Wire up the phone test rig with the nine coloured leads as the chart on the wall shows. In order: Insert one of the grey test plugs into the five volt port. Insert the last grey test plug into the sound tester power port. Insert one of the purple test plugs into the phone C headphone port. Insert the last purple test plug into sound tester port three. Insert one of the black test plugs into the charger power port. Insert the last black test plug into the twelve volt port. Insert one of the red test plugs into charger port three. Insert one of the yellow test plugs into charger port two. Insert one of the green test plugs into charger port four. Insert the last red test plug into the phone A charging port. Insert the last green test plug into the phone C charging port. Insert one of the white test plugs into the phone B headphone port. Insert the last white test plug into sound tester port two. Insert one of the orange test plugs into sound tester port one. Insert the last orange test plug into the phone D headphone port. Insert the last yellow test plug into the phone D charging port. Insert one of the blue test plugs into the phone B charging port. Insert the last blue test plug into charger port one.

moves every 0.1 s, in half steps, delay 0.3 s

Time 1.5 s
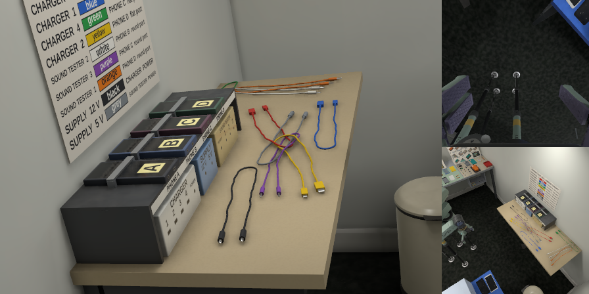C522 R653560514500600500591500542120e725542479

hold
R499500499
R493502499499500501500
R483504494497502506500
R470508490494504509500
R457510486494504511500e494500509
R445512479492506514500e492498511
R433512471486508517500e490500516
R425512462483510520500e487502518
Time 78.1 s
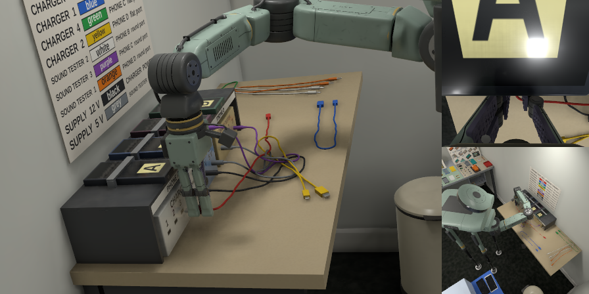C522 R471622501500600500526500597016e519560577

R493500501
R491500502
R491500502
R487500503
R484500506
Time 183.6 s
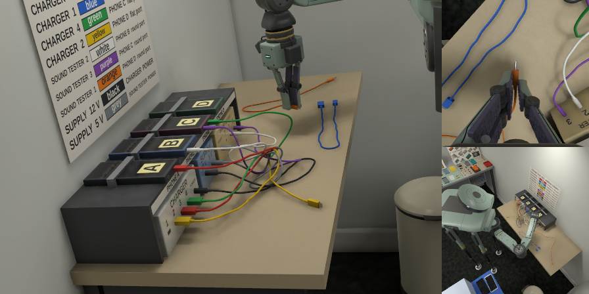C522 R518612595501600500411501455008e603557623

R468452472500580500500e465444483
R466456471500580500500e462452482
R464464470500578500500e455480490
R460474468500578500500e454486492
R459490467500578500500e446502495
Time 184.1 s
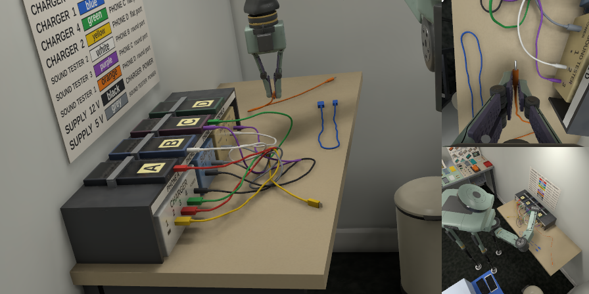C522 R509599587500600500405500531008e593544619

R462502467501578502500e451502494
R471520475501576502500e462510498
R479534481500578500500e471522503
R489550491498578501500
R495558497498578501500
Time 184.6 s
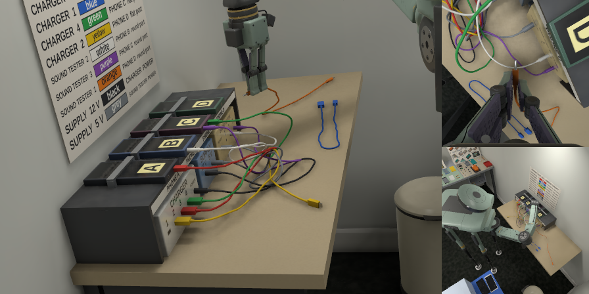C522 R500597578500600500447500585008e581543617

R498560501501574502500
R496558501500566500500e496506501
R491556502500550500500e493506501
R487550503500534500500e487510500
R484542506501518502500e486514502
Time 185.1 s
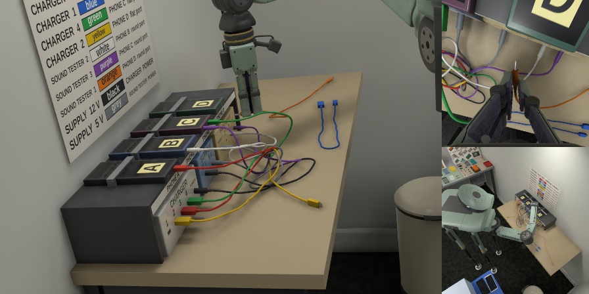C522 R498611577500600500511500599008e578547618

R482532507e486516502
R485522504e487512500
R491514502e493508501
Re497502500
hold
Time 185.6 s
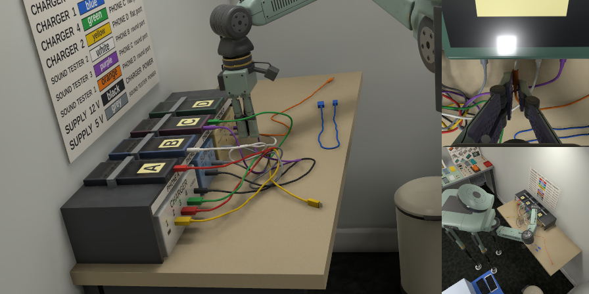C522 R494622579500600500527500596008e574550618

R500500500
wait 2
R497500500500498500500
R494500500500496500500
R490500501
R488500502
R488500502
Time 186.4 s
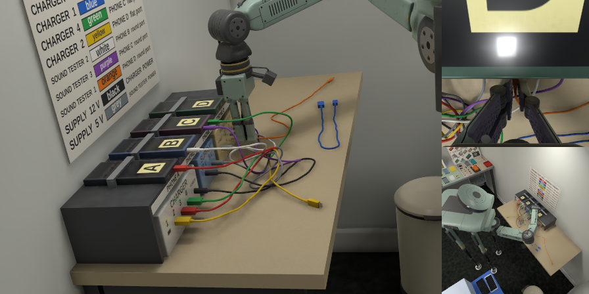C522 R493622579500600500525500597008e574551618

R490500503
R488500505
R487500503
R483498504
R483498504
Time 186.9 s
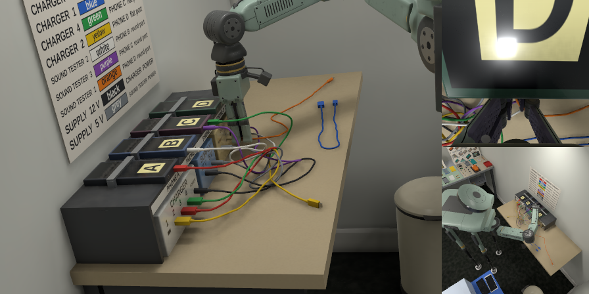C522 R490623579500600500525500597008e571552618

R484498506
R481498505
hold
hold
hold
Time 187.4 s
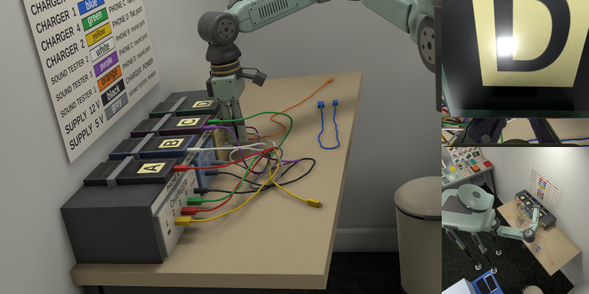C522 R488623580502600500524500597008e569552617

R496500501
R500500500500500503510
R500500500500500503508
hold
hold
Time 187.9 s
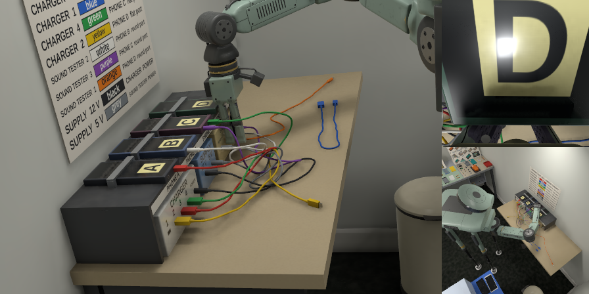C522 R487623580501600500525500597008e569553617

hold
R503500500
R504500499
hold
R502500499
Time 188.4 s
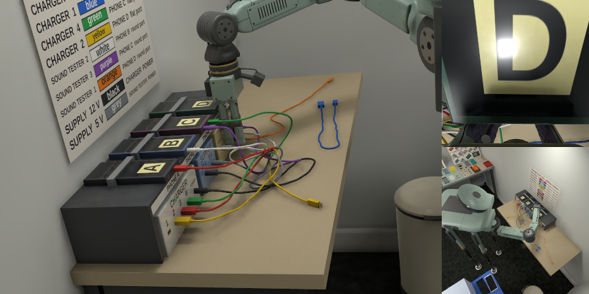C522 R488623580500600500525500597016e569553618

R500500500500500500485
hold
hold
hold
hold
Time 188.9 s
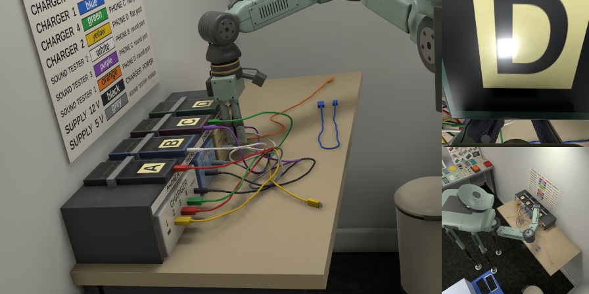C522 R488623580500600500525500597009e570553618

hold
hold
R497500500
R494500502
R491500502
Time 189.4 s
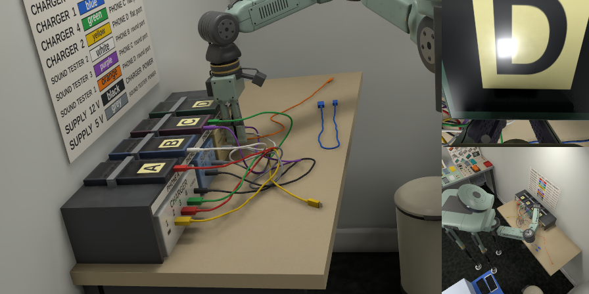C522 R488623580500600500525500597008e570553618

R487500503
R485500504
R483500504
R481500505e495494497
hold
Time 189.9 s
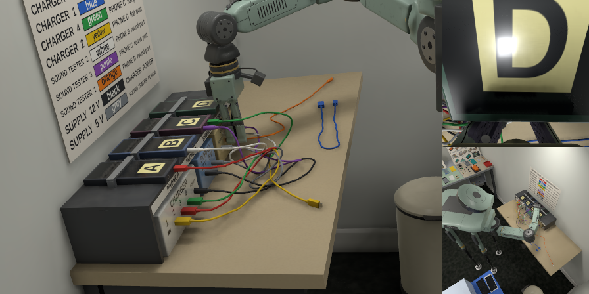C522 R488622580502600500524500597008e569553617

hold
hold
R491500502
R498500501501500507510
R500500500501500504508
hold
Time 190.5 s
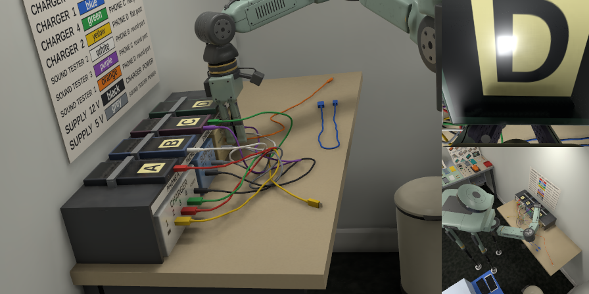C522 R488623580502600500524500597008e568552617

hold
R501498502
R503492500
R504484499500502500526
R504464499500506500500
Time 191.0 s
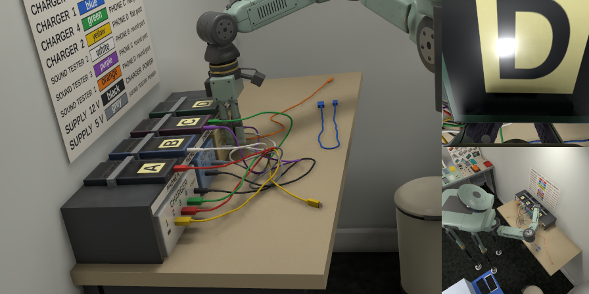C522 R488623580501600500524500597016e569552617

R506446498500512500500
R506424498500522500500e512474495
R507412502500532500500e512478495
R515416511500542500500e522476498
R526438522500544500500e536470499
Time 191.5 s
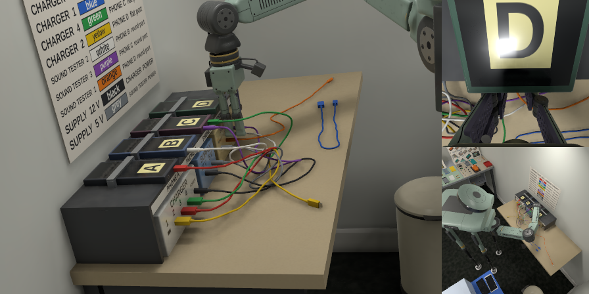C522 R489614579500600500530500595034e571547617

R539474537500546500500e550486507
R548514551500546500500e555528522
R546550561499548498500e556546526
R538568567499546498500
R535568573502546499500
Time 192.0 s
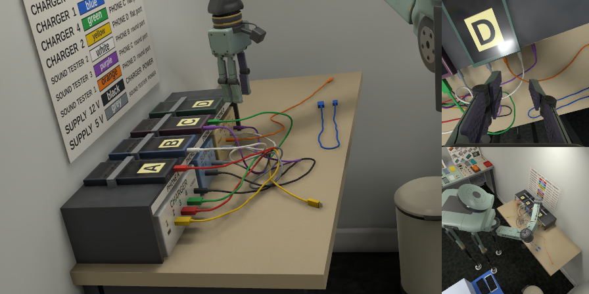C522 R496599585499600500564500577042e582545618

R534556578500546500500
R540536584500546500500
R549522592500546500500e562502500
R554508593500546500500
R559502594502546499500
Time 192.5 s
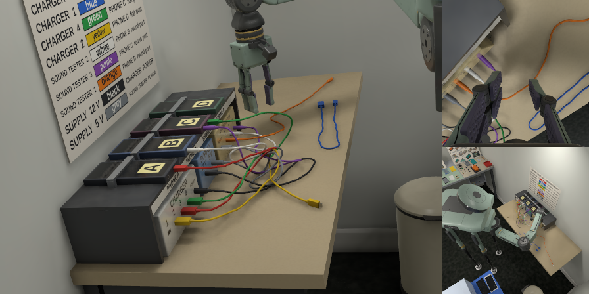C522 R507615606500600499592500540042e596554622

R560500596502546499500
R561500598503546500500e553498492
R559500594501546502500e545496491
R560498596500546500500e539496491
R560500596500546500500e533502493
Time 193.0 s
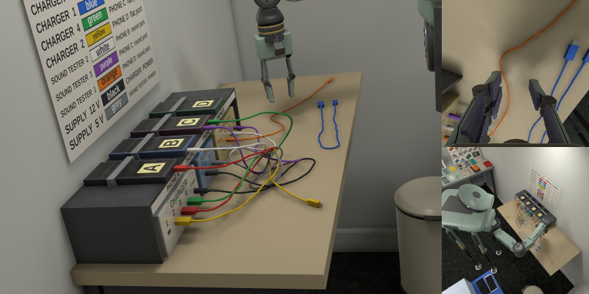C522 R520616629500600500600500504042e612554621

R561500598502546499500e526500494
R559500594502546499500e522504495
R560500596502546499500e513504497
R559500594500546500500e507504499
R559500594502546499500e504506499
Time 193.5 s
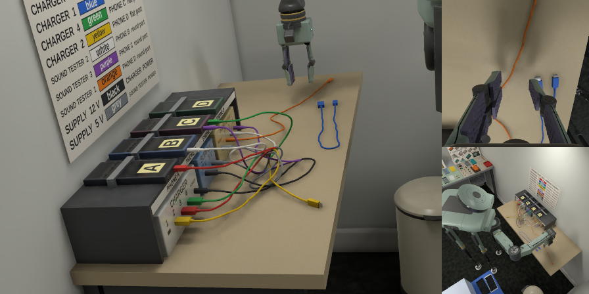C522 R536616654500600500593500463042e620554619

R552502584503542500500e497506503
R542504569503534500500e493504504
R531502550502524499500
R519504529502516499500
R507504512
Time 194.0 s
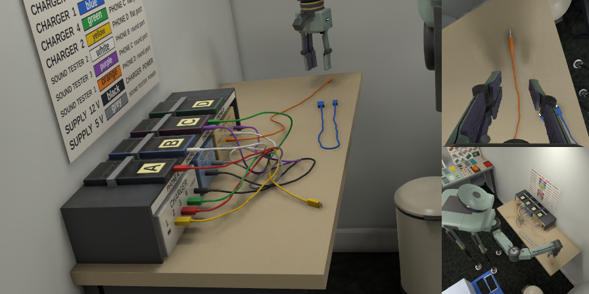C522 R551616679500600500569500428042e620556619

hold
hold
R500498500500500500500
hold
R497502500500498500477
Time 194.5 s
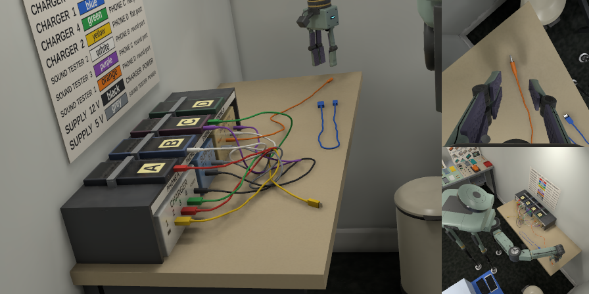C522 R554617683500600500564500423042e619556620

R497506500500494500500
R499514498500490500500
R500522500500484500500
R500528500500478500500
R499534498500474500500
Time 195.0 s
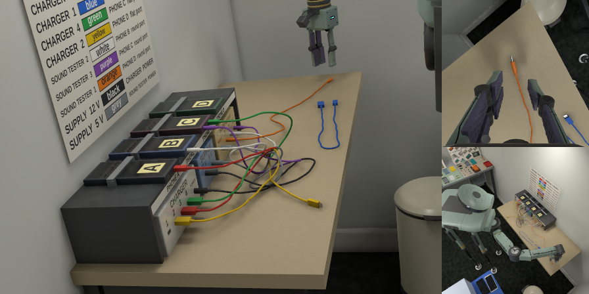C522 R554617683500600500566500425031e619557620

R499534498500476500500
R500534500500482500500
R498528501500490500500
R500524500
R500518500e500502500
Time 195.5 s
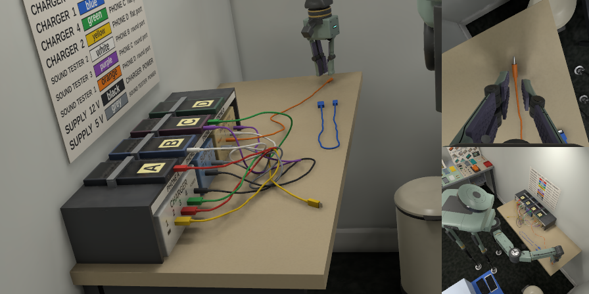C522 R554625683500600500579500439019e620562621

R500512500
hold
R500502500
R500500500500500500481
hold
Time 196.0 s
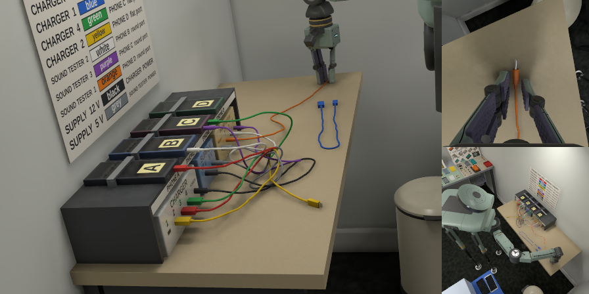C522 R554630683500600500581500441019e619563621

R500500500
hold
hold
hold
hold
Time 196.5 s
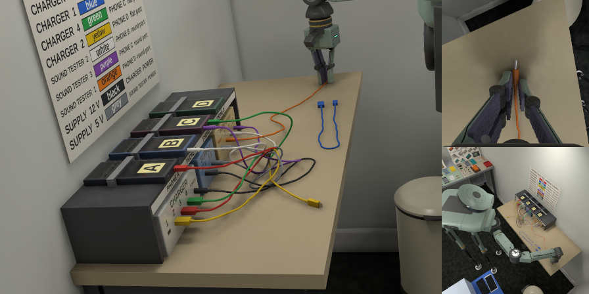C522 R554630683500600500581500441009e620564621

hold
R500496500
R500486500
R499470498500496500500
R499454496500492500500
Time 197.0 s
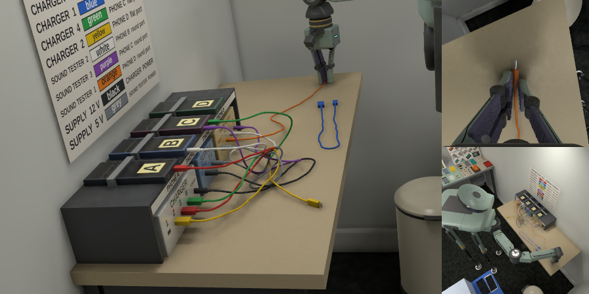C522 R554630683500600500581500441008e620563621

R493446485500486500500
R484446469500476500500e505468493
R473458449500468500500e509472492
R465474430500460500500e512480493
R457490418497458500500e512490493
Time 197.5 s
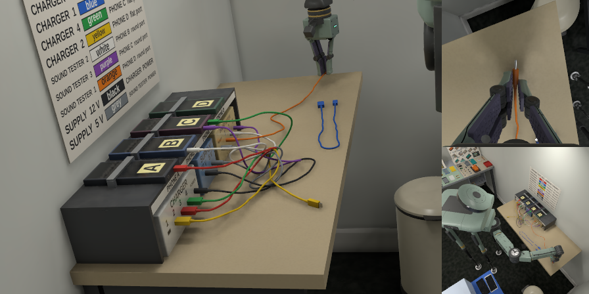C522 R552619679500600500586500449008e620558620

R452494409497456500500e505490496
R451492408497456500500e500490497
R452486409500458500500
R453482409500458500500
R451478408497456500500
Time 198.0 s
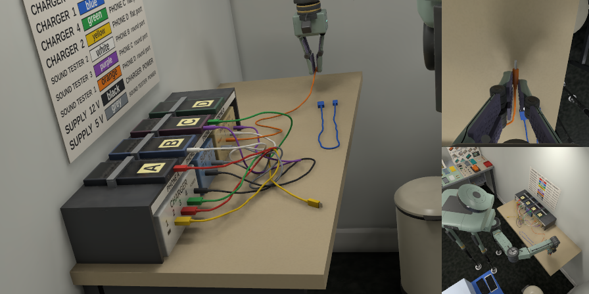C522 R542615661500600500598500481008e622554618

R451478408497456500500e477488504
R451478408497456500500e471484503
R454476408500458500500e469486503
R453476406500456500500e463490505
R458478407497456500500e463490505
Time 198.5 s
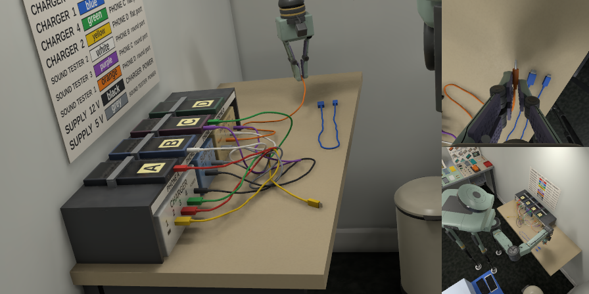C522 R529609635500600500597500524008e618551619

R463478406497456500500e461488504
R467476405498458501500
R470476402500458500500
R470476402500456500500
R469476401499456498500e445486499
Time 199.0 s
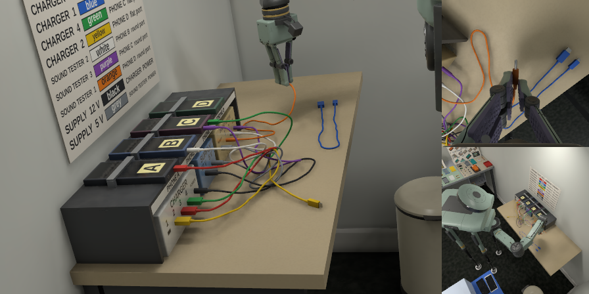C522 R518603610500600500581500559008e608548620

R466476406497456500500e438488497
R458476410497456500500e427486494
R447480422498458501500
R437486435500462500500
R438496451500468500500
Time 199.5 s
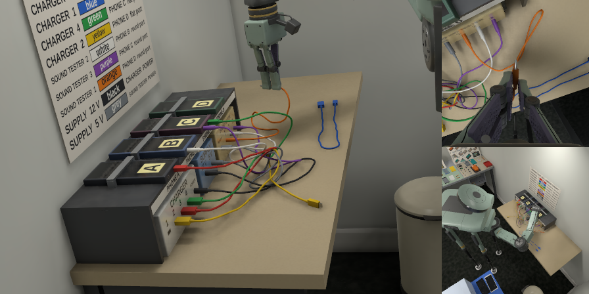C522 R511597587500600500555500584008e593545619

R443510467500476500500
R455522483498484501500
R468528496e473512496
R481526503
R488518505501500502500
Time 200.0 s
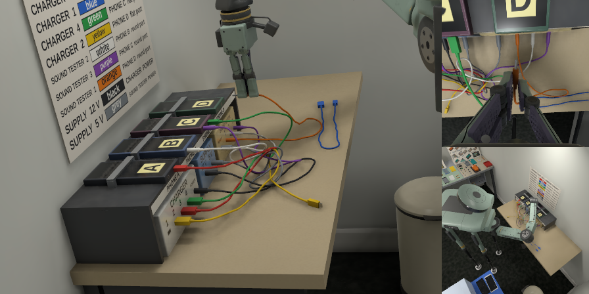C522 R496596574501600500528499596008e573546617

R493512504
hold
hold
hold
R499498498500496500500
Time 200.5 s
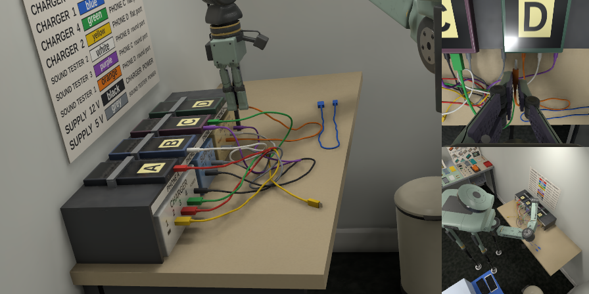C522 R492602574500600500527500596008e571548617

R496498498500494500500
R492498499
R488500502500498500500
R490500503
R490500503
R490500503
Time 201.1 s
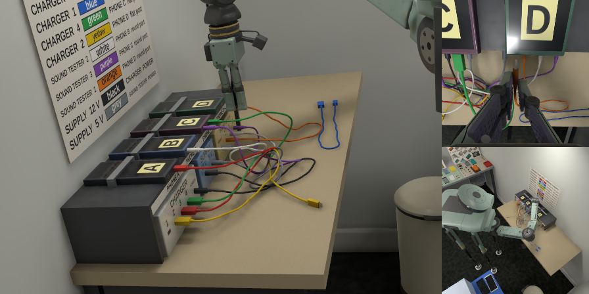C522 R490601574500600500524500597008e570548616

R487500503
R484500503
R481500505
R483500504
R481500505
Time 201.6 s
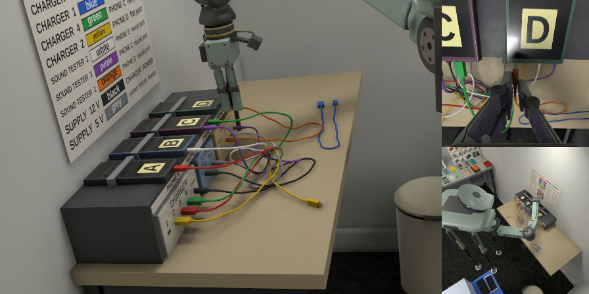C522 R488601575501600500524500597008e567548616

R481500505
hold
hold
R496500501
R500498500501500504510
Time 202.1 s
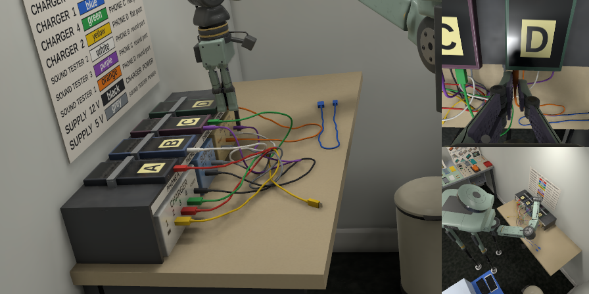C522 R486601575502600500523500597008e566549615

R502498499500500503508
hold
hold
hold
R501494502
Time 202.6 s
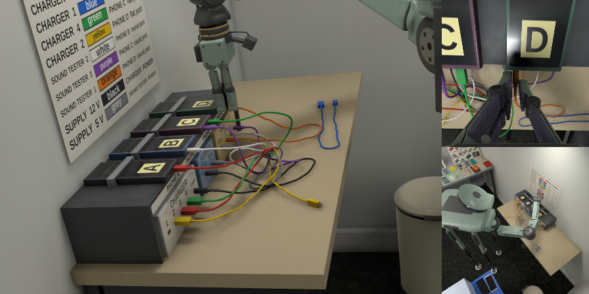C522 R486601575501600500523500597016e566549615

R504486499500498500526e506486498
R511478491501490502500
R519474479501480502500
R526476463500462500500
R529482447499446498500
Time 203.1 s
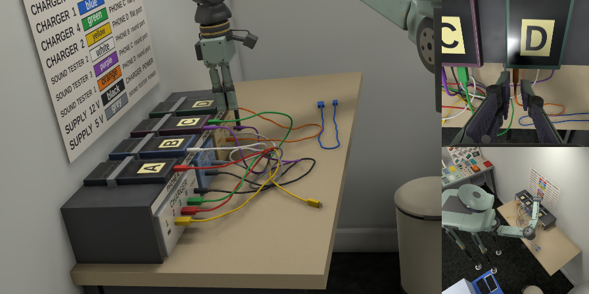C522 R487599574500600500521500598021e568547615

R529490432499430498500e485508497
R531498422500422500500e476508494
R532500420500422500500e471512493
R534500419499420498500e464518491
R534500419499420498500e460516487
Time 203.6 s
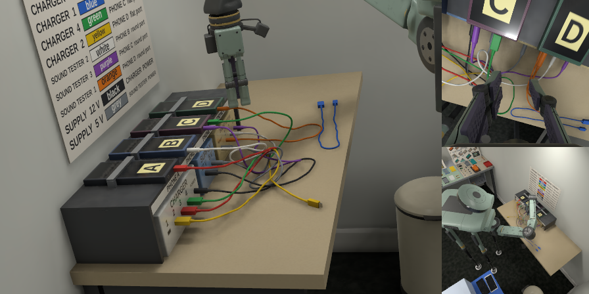C522 R495595560499600500471500596042e566548615

R534502422499422498500e457514484
R535506424500422500500
R533512425500420500500
R532524429500420500500e455514478
R527538436499422498500e468494477
